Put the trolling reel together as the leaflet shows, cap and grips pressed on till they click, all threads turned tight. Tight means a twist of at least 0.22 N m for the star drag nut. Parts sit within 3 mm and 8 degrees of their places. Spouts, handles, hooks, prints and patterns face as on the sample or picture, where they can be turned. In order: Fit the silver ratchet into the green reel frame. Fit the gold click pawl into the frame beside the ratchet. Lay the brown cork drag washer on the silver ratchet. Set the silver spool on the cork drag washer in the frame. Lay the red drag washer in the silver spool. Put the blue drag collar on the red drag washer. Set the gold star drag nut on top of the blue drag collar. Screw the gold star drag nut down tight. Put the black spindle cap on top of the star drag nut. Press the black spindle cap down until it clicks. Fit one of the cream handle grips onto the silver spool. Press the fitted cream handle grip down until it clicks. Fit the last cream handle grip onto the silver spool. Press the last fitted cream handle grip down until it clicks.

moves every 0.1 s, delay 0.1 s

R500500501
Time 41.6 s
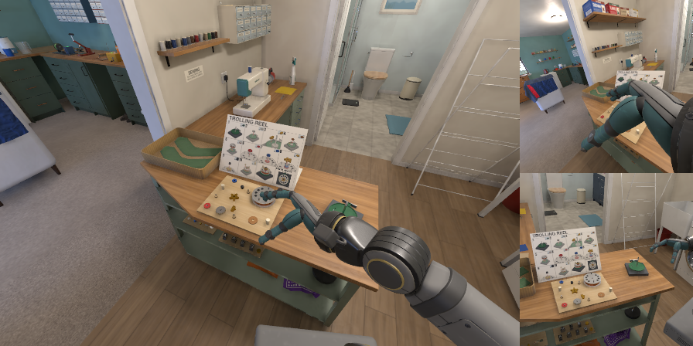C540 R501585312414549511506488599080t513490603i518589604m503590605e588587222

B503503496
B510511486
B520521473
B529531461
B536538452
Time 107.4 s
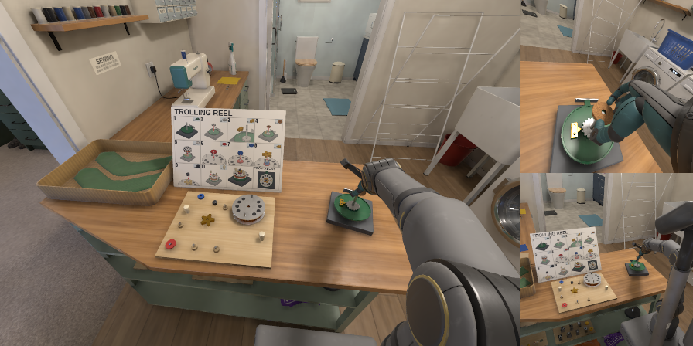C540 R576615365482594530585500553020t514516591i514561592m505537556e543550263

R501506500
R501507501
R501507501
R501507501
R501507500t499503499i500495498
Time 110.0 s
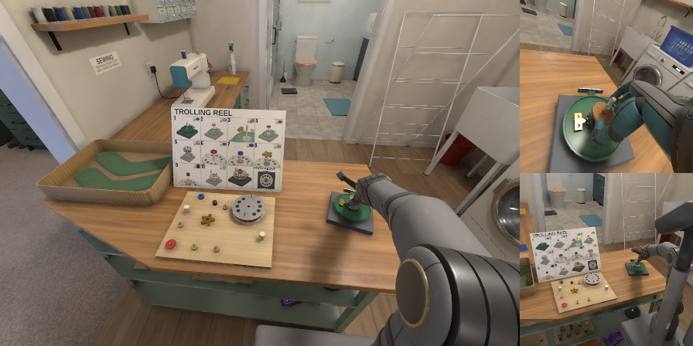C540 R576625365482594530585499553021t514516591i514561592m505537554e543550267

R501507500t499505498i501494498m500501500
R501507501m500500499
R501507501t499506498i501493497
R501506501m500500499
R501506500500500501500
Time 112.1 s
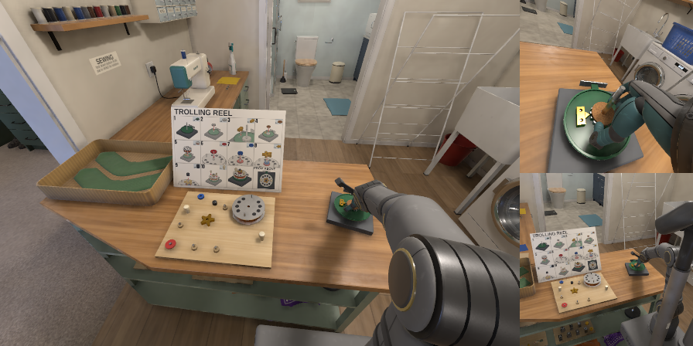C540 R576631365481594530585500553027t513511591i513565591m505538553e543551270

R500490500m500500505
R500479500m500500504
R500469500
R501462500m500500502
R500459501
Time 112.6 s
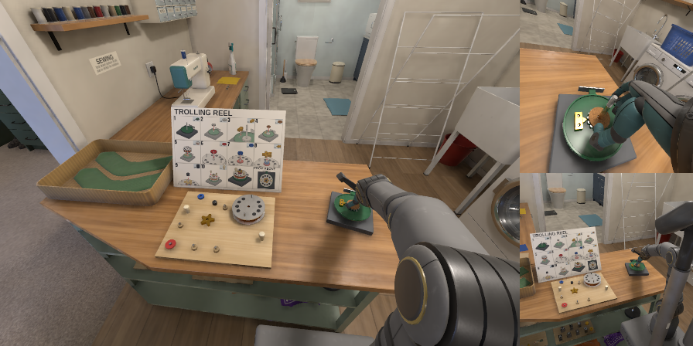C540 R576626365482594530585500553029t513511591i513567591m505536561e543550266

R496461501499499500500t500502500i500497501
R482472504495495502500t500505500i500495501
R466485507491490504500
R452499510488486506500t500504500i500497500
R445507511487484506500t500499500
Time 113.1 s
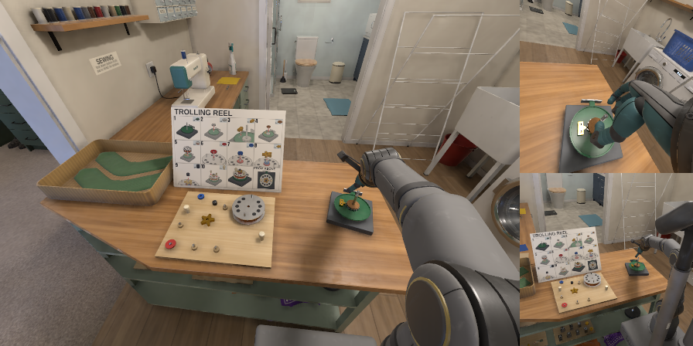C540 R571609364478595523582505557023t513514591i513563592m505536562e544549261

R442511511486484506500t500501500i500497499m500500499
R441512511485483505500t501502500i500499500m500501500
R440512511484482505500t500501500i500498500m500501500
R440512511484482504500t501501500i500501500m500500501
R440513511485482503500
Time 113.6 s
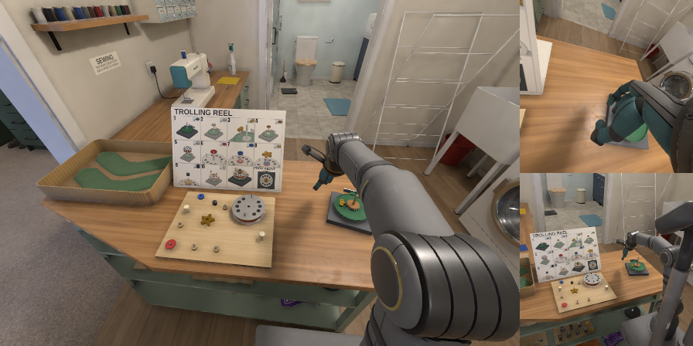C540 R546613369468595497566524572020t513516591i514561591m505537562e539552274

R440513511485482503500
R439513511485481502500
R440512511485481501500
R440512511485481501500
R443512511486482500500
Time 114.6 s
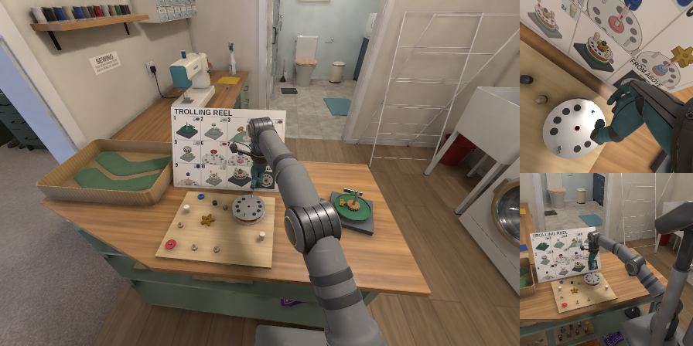C540 R495624377484579441521562576020t514517591i514562591m505537563e523583310

hold
hold
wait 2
R502499500
hold
R502499500
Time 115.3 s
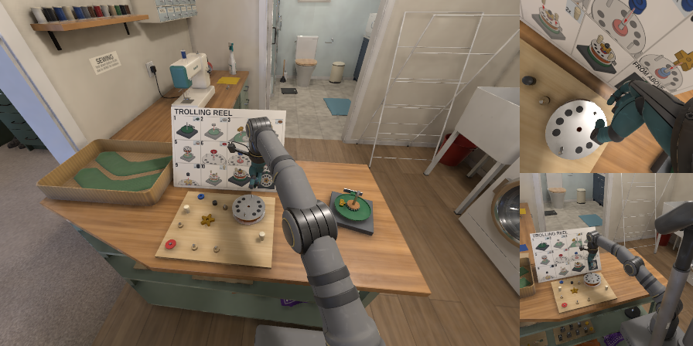C540 R493624377484578440520562576020t514517591i514562591m505537563e522584311

hold
hold
R501506497
R500513494
R499518493500500501500
R499519493
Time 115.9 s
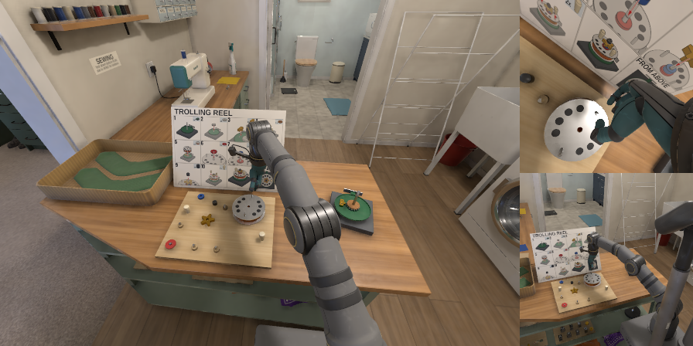C540 R493626376484578440520562576020t514517591i514562591m505537563e523581309

R499517494
R500514495
R500508497
hold
hold
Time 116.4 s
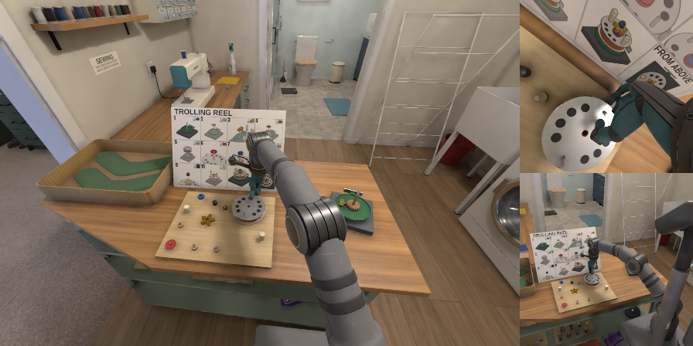C540 R493634373484578440520562576020t514517591i514562591m505537563e523577307

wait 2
Rt500503500i500497500
R500500501t500505500i500495500
hold
Ri500495500
Rt500502500i500495500
Rt500502500i500495500
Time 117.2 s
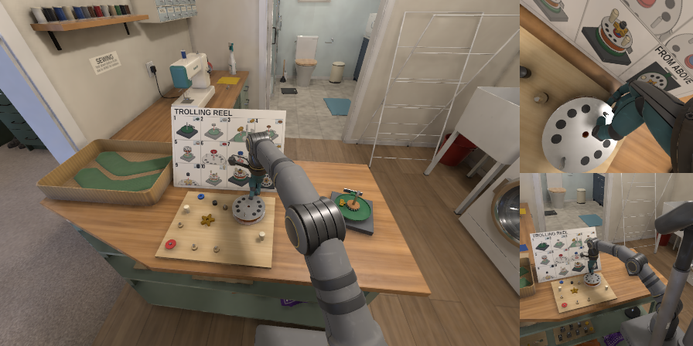C540 R493634374484578440520562576012t514522591i514556591m505537563e523577307

Rt501502500i501495500
Rt500498500i501495500
Ri501495500
Ri500495500
R501499499t500502499i500499499
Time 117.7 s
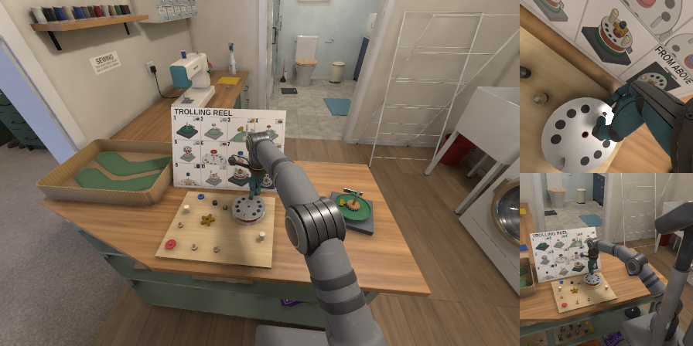C540 R493634374484578440520562576009t514521591i516549592m505537563e523577307

Rt500505499i500498498m500500498
Rt500506498m500500497
Rt501506498i501496498
Ri501494498m500500497
Rt500505498i501493497m500500497
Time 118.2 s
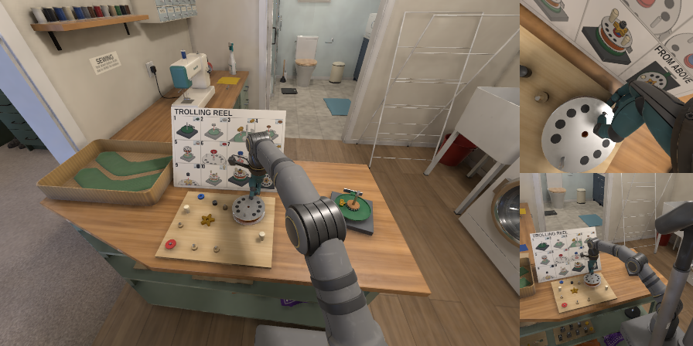C540 R493634374484578440520562576006t514524591i515549591m505537560e523577307

hold
Rt500506497i501493496m500500497
R501499500t501507496i502492496
R501494500
R501486500t501508496i502491495m500500498
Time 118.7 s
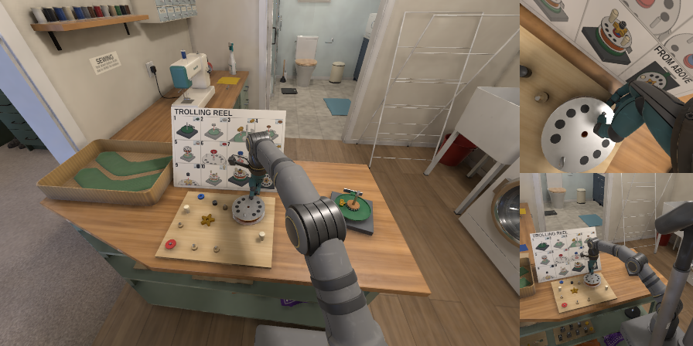C540 R493634374484578440520562576005t515525591i516548591m506537556e523577307

R500474500
R502465500500501500500
R510459499499505500500i500492496m500501498
R521459497499510500500
R537466495499518500500
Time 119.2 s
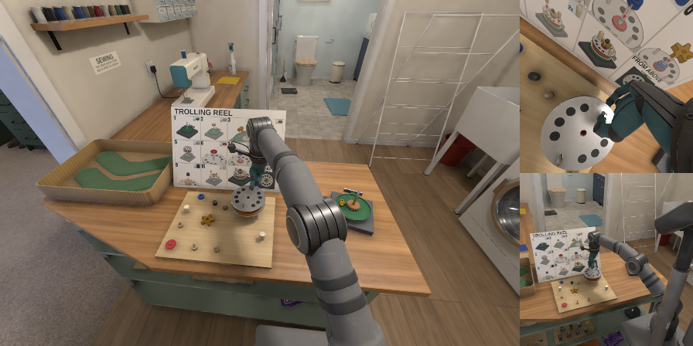C540 R494620373482579441523562575005t515525591i516548591m506537553e524577307

R551475493500525500500
R560483491500529500500
R563487490500531501500
R562489490499531501500
R562489490499531500500
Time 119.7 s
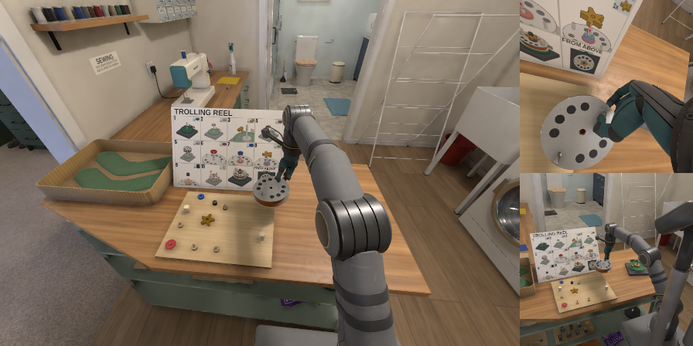C540 R518611370459578454552562559006t515525591i515548591m506538553e533565298

R562489490499531500500
R562489489500531500500
R562489489500531500500
R561489489500531500500
R560490490499530500500
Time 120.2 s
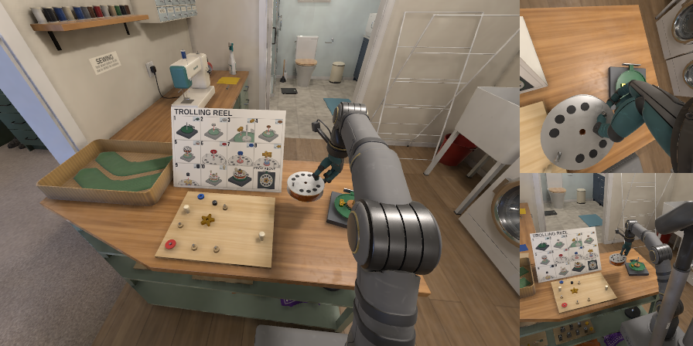C540 R546606366441578480574562526006t515525591i515548591m506538553e541558290

R558492490499530500500
R554496491499528500500
R549500491500526500500
R546504492500524500500
R543506492500522500500
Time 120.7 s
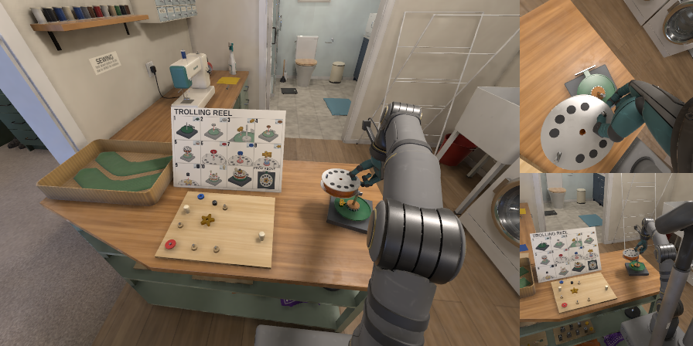C540 R569604363438578505578562493006t515525591i515548591m506538553e546558288

R538506494500519500500t499508495
R529505495500515500500
R517502497500509500500
hold
hold
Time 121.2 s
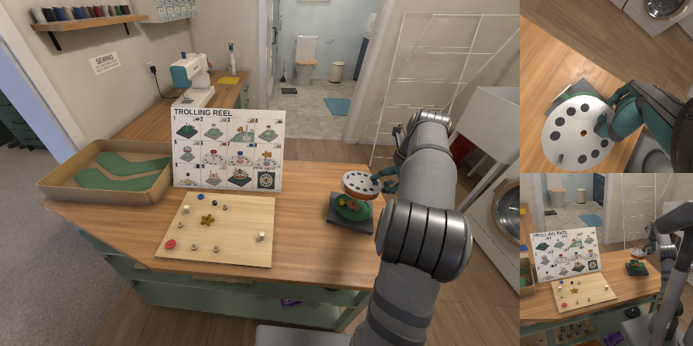C540 R585607361442578522573562472005t514525591i515548591m506538553e550559289

hold
hold
hold
R500500500
hold
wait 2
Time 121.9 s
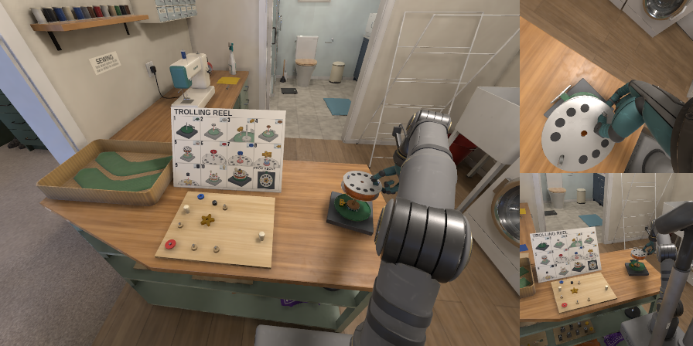C540 R585607361442578523573562471005t514525591i515548591m506538553e550559289

R500499499
R500501499502499500500
R500503498503497500500
R500504498
R501503499
R501503500
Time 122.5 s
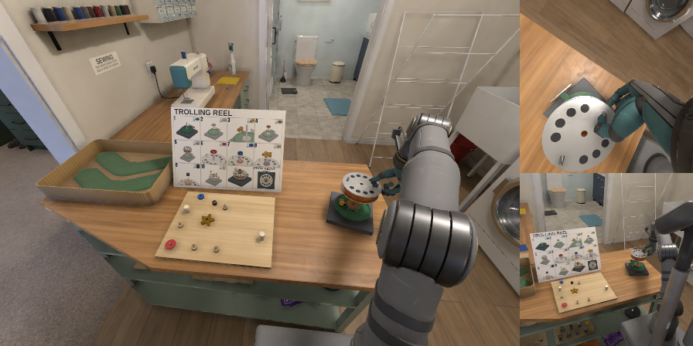C540 R585608360442578523574563475005t514525591i515548591m506538553e550558288

R501503500
R500504500
R500505500
R500506500
R500505500
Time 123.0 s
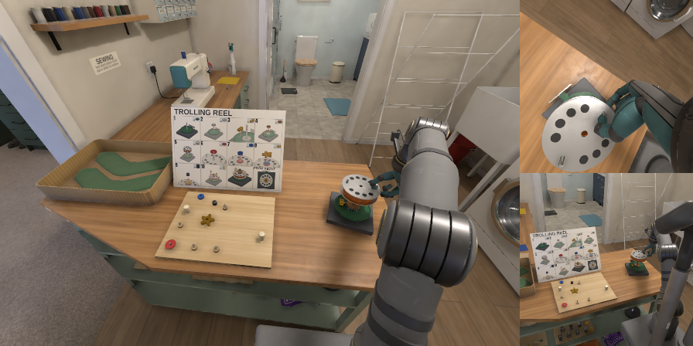C540 R585610360442578523574563475005t514525591i515549591m506538553e549558288

R500505500
R500506500
R501506500
R501506500t501508495i501493497
R500505500
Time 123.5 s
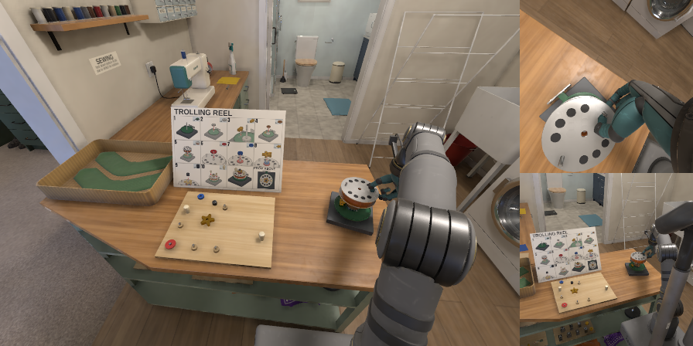C540 R585614361442578523574563475005t514525591i515549591m506538553e549558288

R500505499
R500505499
R500506500
R500506500
R500506500
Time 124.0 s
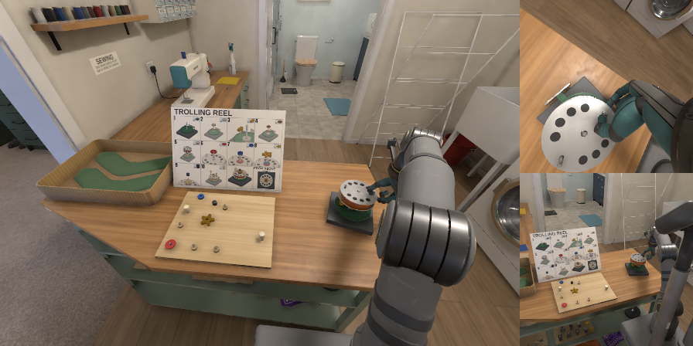C540 R585617360442578523574563475005t514525591i515549592m506538553e549558288

R500505500
R501505500
R501506500
R500506500
R500506500
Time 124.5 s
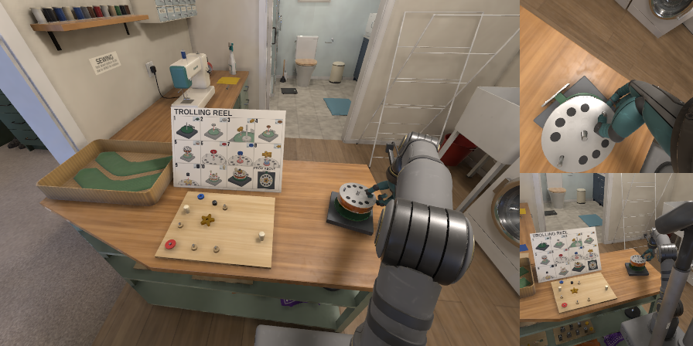C540 R585620360442578523574563475005t514525591i515549592m506538553e549558288

R500505500
R500505500
R500505500
R500506500
R500506500
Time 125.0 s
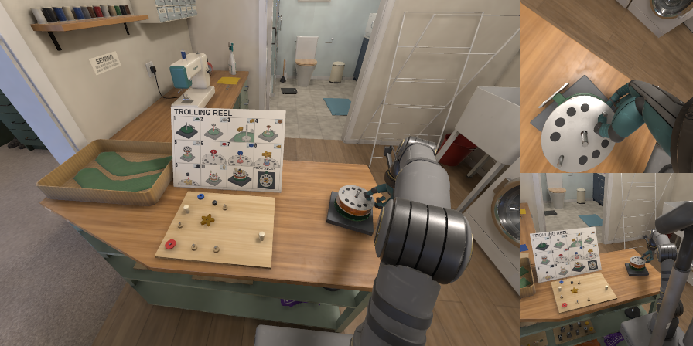C540 R585623360442578523574563475005t514525591i515549592m506538553e549558289

hold
hold
hold
R500500500t501506496i501494498
R500499500t500502499i500498500
Rt500499500i500501500
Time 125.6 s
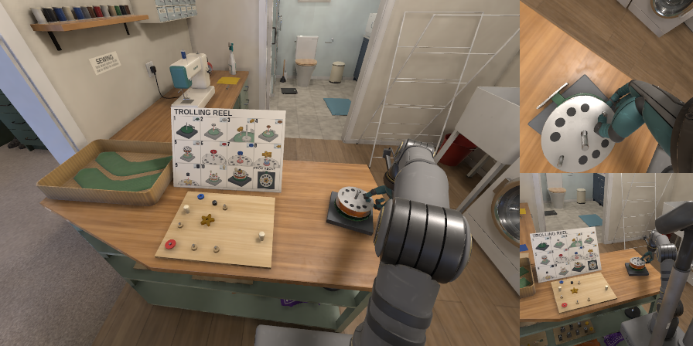C540 R585624360442578523574563475005t514525591i515549592m506538553e549559289

Rt500498500
Ri500502500
Rt500497500i500502500
Rt499495499i499508499m500500501
Rt499492499i498511499m500499505
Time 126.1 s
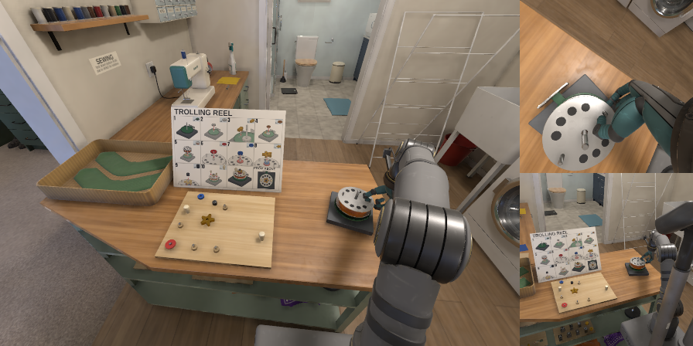C540 R585624360442578523574563475009t514523591i515551592m506538553e549559289

Rt500495500i499509500m500498506
Rt500498500m500499506
Rm500500505
R501498500
R503490499m500500502
